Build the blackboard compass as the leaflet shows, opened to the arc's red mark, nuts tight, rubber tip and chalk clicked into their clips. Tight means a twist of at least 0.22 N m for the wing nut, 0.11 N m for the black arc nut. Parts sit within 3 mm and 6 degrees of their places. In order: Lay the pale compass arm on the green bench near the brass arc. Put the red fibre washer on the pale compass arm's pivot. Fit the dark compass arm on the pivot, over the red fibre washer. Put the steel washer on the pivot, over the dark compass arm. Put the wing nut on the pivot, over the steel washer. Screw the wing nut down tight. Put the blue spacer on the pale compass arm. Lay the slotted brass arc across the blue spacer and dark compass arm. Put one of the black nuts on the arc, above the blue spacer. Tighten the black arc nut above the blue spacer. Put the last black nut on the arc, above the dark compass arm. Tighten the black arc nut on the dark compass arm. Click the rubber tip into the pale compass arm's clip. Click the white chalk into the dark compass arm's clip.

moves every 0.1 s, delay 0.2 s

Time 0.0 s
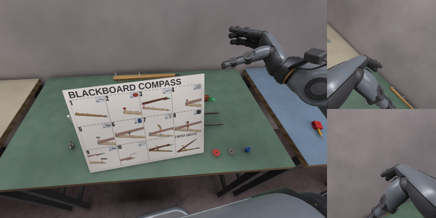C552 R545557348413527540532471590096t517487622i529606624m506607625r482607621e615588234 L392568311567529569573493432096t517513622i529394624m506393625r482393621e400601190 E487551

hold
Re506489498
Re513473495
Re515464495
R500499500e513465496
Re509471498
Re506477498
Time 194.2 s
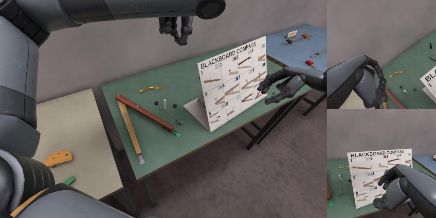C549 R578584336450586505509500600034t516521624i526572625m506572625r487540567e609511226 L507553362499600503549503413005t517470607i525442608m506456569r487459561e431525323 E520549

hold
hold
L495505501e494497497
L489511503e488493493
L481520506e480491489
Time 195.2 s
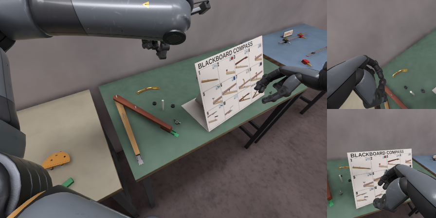C549 R577584337450586504509500600034t516521624i526572625m506572625r487540567e609512227 L490571368499600503550503414005t516470607i525442608m506456569r487459561e415526317 E519549

L459543513
L459543513500499500500
L459543513500498500500
L459543514
L458543514
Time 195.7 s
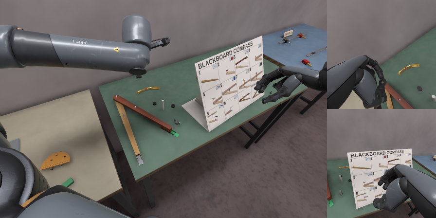C549 R577584337450586504509500600034t516521624i526572625m506572625r487540567e609512227 L468595375499600503552503415005t516470607i525442608m506456569r487459561e401534308 E519549

L458543513500499500500
L459543513
L460542513501499500500
L464538512501499500500
L469532510
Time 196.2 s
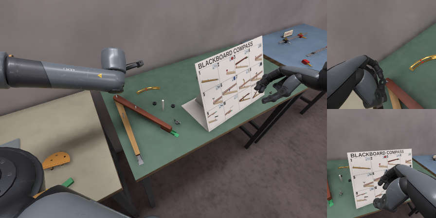C549 R577584337450586504509500600034t516521624i526572625m506572625r487540567e609511227 L445618382499600502553503415005t516470607i525442608m506456569r487459561e394539303 E519549

L478523507t502498499
L486514504500499500500
L494506502
hold
hold
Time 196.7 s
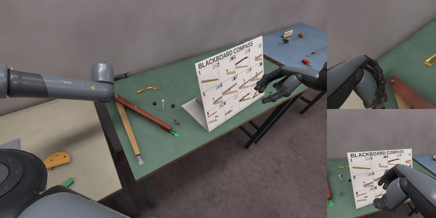C549 R577584337450586504509500600034t516521624i526572625m506572625r487540567e609511227 L434629386499600502554503416005t517471608i525441608m506456569r487459561e393542302 E519549

hold
L500500500
L501500501500500499500
L503501503499500498500
L506502505498500496500
L508504507498500495500
L508506507498500494500
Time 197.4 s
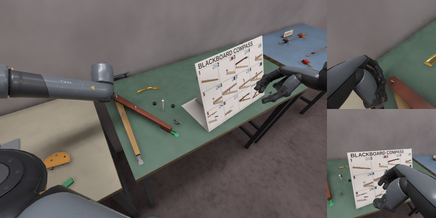C549 R577584337450586504509500600034t516521624i526572625m506572625r487540567e609511227 L435630387501600501554501416005t517471608i525441608m506456569r487459561e394543303 E519549

L505505505498500496500e504498504
L502504502e503498503
hold
hold
hold
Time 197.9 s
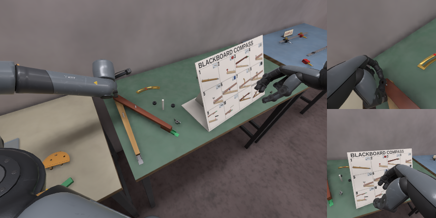C549 R577583336450586504509500600034t516521624i526572625m506572625r487540567e609511226 L438632389508600498554495416005t517471608i525441608m506456569r487459561e396542305 E519549

hold
L500502500
L500503500
L500504499
L500505499
L500505500
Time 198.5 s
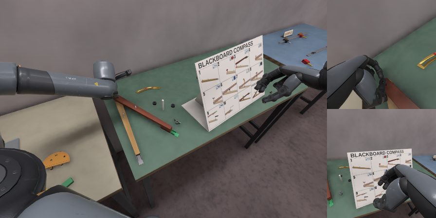C549 R577583337450586504509500600034t516521624i526572625m506572625r487540567e609511227 L438633389507600499554495416005t517471608i525441608m506456569r487459561e396543305 E519549

L500504500
L500502500
L500501499
hold
hold
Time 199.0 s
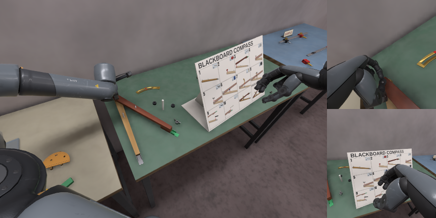C549 R577583337450586504509500600034t516521624i526572625m506572625r487540567e609511227 L438635389507600499554495416005t517471608i525441608m506456569r487459561e396544305 E519549

L500501500
L500503500
L500503500
L500503500t501498499i500502499
Lt500499500i500501500
Lt500501500i500499500
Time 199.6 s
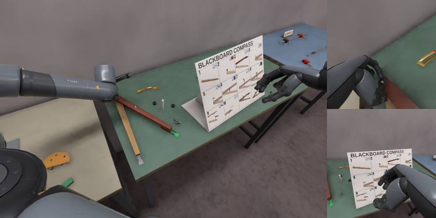C549 R577583337450586504509500600034t516521624i526572625m506572625r487540567e609511227 L438636389507600499554495416005t517471608i525441608m506456569r487459561e396544306 E519549

Lt500502500
Lt500502500i500498500
Lt500503500i500496500
Lt500507500i501491500m500500503r500501503
Lt501504500i501492500m500500504r500501504
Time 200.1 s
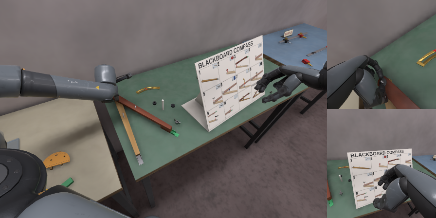C549 R577583337450586504509500600034t516521624i526572625m506572625r487540567e609511227 L438636389507600499554495416008t517472608i525440608m506456569r487459561e396545306 E519549

Lm500500504r500501504
Lm500500503
Li500499500r500500502
L500497500
L500493500
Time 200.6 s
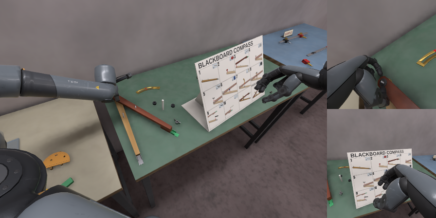C549 R577583337450586504509500600034t516521624i526572625m506572625r487540567e609511227 L438636389507600499554495416017t517477608i526431609m506456574r487460566e396545306 E519549

L500484500
L500478499
L500478499
L500482500
L500490500
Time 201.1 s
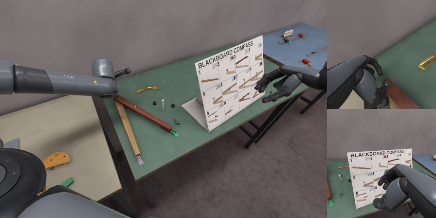C549 R577583337450586504509500600034t516521624i526572625m506572625r487540567e609511227 L438629389507600499554495416017t517477608i526431609m506456574r487460567e395542304 E519549

L500497500
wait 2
Li500500501
Lt500502504i500496506
Lt499511512i501485514
Lt499525515i502473515
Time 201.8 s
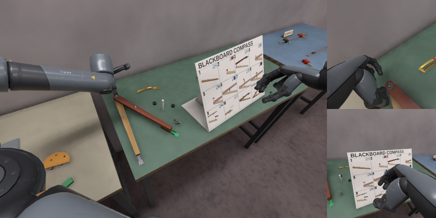C549 R577583337450586504509500600034t516521624i526572625m506572625r487540567e609511227 L438625389507600499554495416018t517478609i526429611m506456574r487460567e394540303 E519549

Lt500530509i503471507
Lt501524502
hold
Lt500505499i500497499
Li500499500
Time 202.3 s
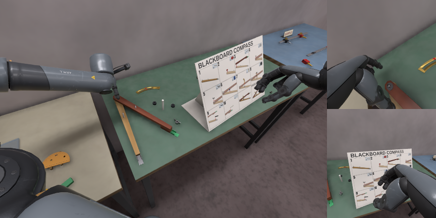C549 R577583337450586504509500600034t516521624i526572625m506572625r487540567e609511227 L438625389507600499554495416067t517510622i529396624m506456574r487460567e394540303 E519549

hold
Lt500499500
L501499500i500501500
L503499499500501500500t500498501i500503501
L506497497t500498501
L508496496500501500500t500495502i500505501
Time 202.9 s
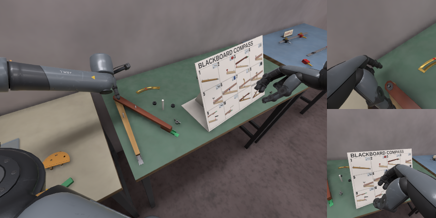C549 R577583337450586504509500600034t516521624i526572625m506572625r487540567e609511227 L439625389507600498554495416069t517512622i529396624m506456574r487460567e394540303 E519549

L510495495501502500500
L511495495t499500500i500503500
L511495494500502501500t500496500i500504500
L512495494500502501500t500496501i500502501
L512495494500502500500t500491502i500507502m500500498r500500498
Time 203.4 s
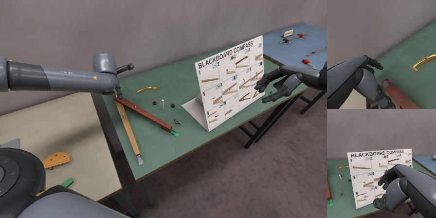C549 R577583337450586504509500600034t516521624i526572625m506572625r487540567e609511227 L444623386507600499551496414061t517507623i528402625m506456574r487460567e394540303 E519549

L512495494500502500500t500496500i500504500m500500501r500499500
L512495494500502501500t500497499i500506499m500500501r500500501
L514496494500503501500t500494499i500505499r500500501
L515496493500503500500t499502500i500498500
L517497492501503500500t500495500i500504500m500500499r500500498
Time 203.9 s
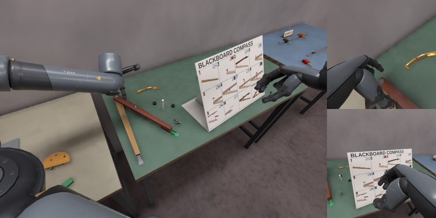C549 R577583337450586504509500600034t516521624i526572625m506572625r487540567e609511227 L450620383506600499548496413050t517500624i528410625m506456575r487460567e395540303 E519549

L518497491501503500500t500497499i500503499m500499500r500500499e505499505
L519498490500503501500t500492499i499509499m500499500r500500501e507498507
L521498490500503501500t500491500i500504500m500500501r500500501
L521499490501503500500t500490500i500505500
L521498490501503500500t500492500i500505500
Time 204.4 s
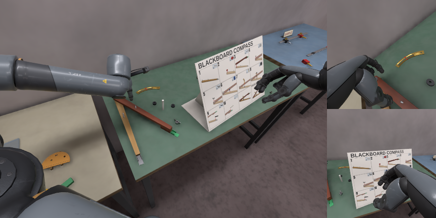C549 R577584337450586504509500600034t516521624i526572625m506572625r487540567e609511227 L461619378505600500543498410038t517491624i527417625m506456575r487460567e398540306 E519549

L521499490500504501500t500497500i500507500
L522499489500504501500t500494500
L524499488501504500500t500497500i500505500
L529500486501504500500i500505500
L535502483501505501500t500497500i500505500
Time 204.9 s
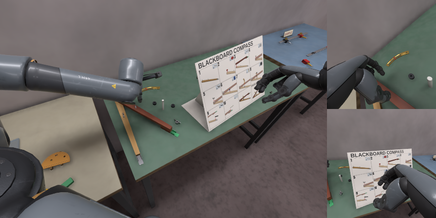C549 R577584337450586504509500600034t516521624i526572625m506572625r487540567e609511227 L471618373504600501537499407026t517482624i526424625m506456575r487460567e400541309 E519549

L543504480501507501500t499500500i500501500e522509519
L548507478501508501500t500495499i500505499m500500498r500500499e530509522
L550512477502509501500t500498500i500501500m500500499r500501500e534513522
L549518476502509501500t501497500i500503500r500500499
L543522479501508501500t500492498i499508498m500500498r500500498
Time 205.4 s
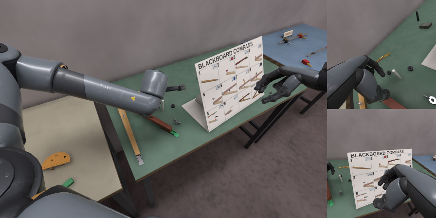C549 R577585337450586504509500600034t516521624i526572625m506572625r487540567e609512227 L496623361502600503524502403018t517478623i526431624m506456574r487460566e414548321 E519549

L534521484501506501500t499500500i500499500m500500501r500499500
L523517488501504500500t499502501m500500501r500500501
L515512492501503500500t500504501e515507505
L507506496
L502501499
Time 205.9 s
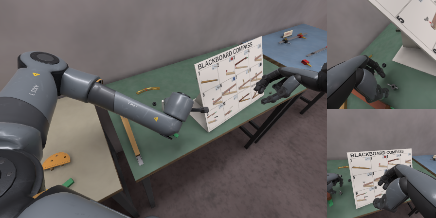C549 R577584337450586504509500600034t516521624i526572625m506572625r487540567e609511227 L513632353501600505514505401018t516477624i526430625m506456575r487460566e428556326 E519549

hold
hold
L500504500t500499500
L500509500t500498500i500502500
L500513501499501500500t500496499i500503499
L500515501t500498500i500501500
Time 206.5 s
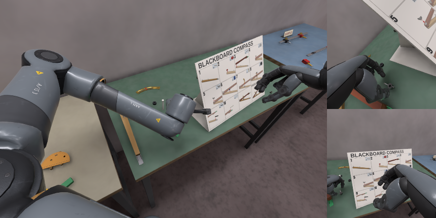C549 R577583337450586504509500600034t516521624i526572625m506572625r487540567e609511227 L513632353501600505513505401018t517477624i526430625m506456575r487460566e429556327 E519549

L499515501t500498500i500501500
L499512500t501494499i500505499m500500498r500500498
L500508500t500501500i500499500m500500501r500500501
L500505499t500496499i500503499m500500499r500500499
Lt501492498i500508498m500500497r500500498
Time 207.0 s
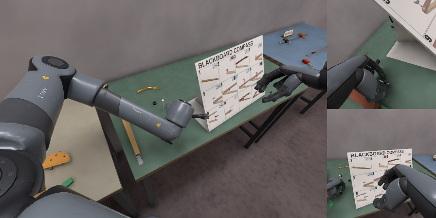C549 R577583337450586504509500600034t516521624i526572625m506572625r487540567e609511227 L513639353501600504512504401012t517473623i525433624m506456574r487460566e430560326 E519549

L500503500500500500500t501487497i499513496r500500497
Li499510497m500500497r500500497
Lt501493499i500506499m500500497r500500497
Lt502492498i500507498m500500497r500500497
L499501501t502490498i499509498m500500497r500500497
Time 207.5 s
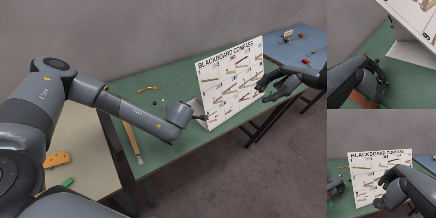C549 R577583337450586504509500600034t516521624i526572625m506572625r487540567e609511227 L513640353501600504512504401002t517467622i525440622m506456571r487460563e430561327 E519549

L499499501m500500497r500500497
L499495500t501489497i499510497m500500497
L500488500t502488497i499511496m500500497r500499498
L500484500i499512496e499488501
L500485500m500499498r500499499e499489501
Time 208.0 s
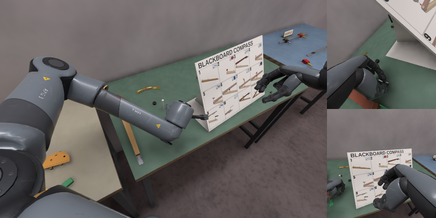C549 R577583336450586504509500600034t516521624i526572625m506572625r487540567e609511226 L513639353501600504512504401001t516466622i525440624m506456566r487460559e430560326 E519549

L500489499
Lt503487496i499513495r500499499
hold
hold
Ri500502500 Li499506498r500499500
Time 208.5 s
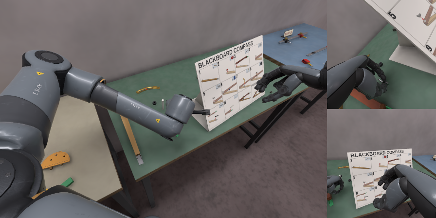C549 R577583336450586504509500600034t516521624i526572625m506572625r487540567e609511226 L513633353501600505512504401001t516465622i525441624m506455563r487458557e429556327 E519549

Rt500492501i501510502m500491495 Lt501494498
Rt500480501i502521501m500481480
Rt501472499i503527499m500474462 Lt501493498i499506498
Rt501474497i502522497m500483459
Lt501492498i499507498
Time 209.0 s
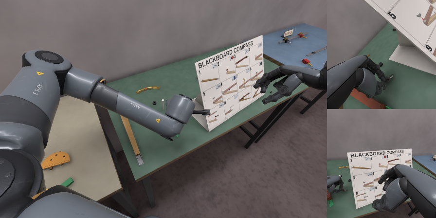C549 R577583337450586504509500600043t516513625i527583627m506561617r487540567e609511227 L513633353501600505512504401000t517458621i524448622m506455563r486457557e429556327 E519549

Rt500493498m500498491
Rm500500496 Lt502492497i499508497
Rm500500498
L497497502500501500500t501499499i500501499m500499498r500499498
L492493504500504500500t500505502i500494503m500501509r500503508
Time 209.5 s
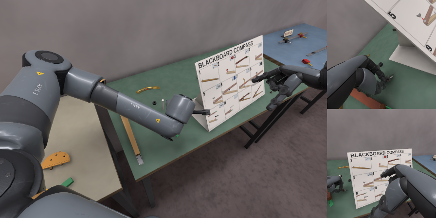C549 R577583337450586504509500600070t517487622i529605624m506544576r487540567e609511227 L513633353501600505512504401000t516458621i524448623m506455563r486457557e429556327 E519549

L485486508500508500500t500503502i500497503m500502512r501503511
L476479512500512500500i500499502
L466475516499517500500t500498501i499505500r500500504
L457475520499520500500t501499500i500504499e449469468
L458481520499519500500t501494498i499508497m500500499r500500499e456472467
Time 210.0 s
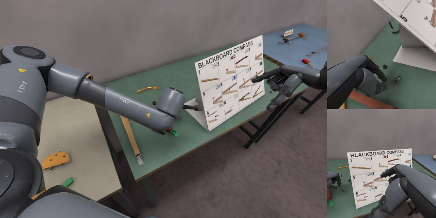C549 R577583336450586504509500600070t517487622i529605624m506544575r487540567e609511226 L505626357501600504498504400000t516461623i524445626m506457574r487460567e414548320 E519549

L475491512t502487496i499515494m500500497r500500497
L493498504500503500500i499511496
Lt501497499i500499500m500500497r500500497
Lt501498500i500496501m500500497r500500498
Lt501496499i500501499m500500499r500500499
